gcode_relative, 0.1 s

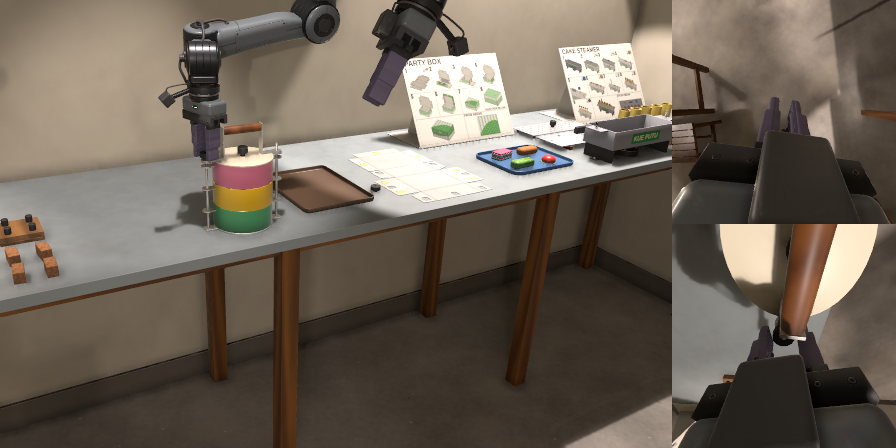R 350 -316 988, 0 0 -100, -10 99 0, 34. L 411 246 1239, 56 0 -83, -47 -83 -32, 14. Base. Camera 1141 924 1469, -64 -66 -41, -73 68 4

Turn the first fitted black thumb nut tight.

T1 G91 G1 X0.3 Y-0.1 Z0.2 A0.0 B0.0 C2.5 S0.0
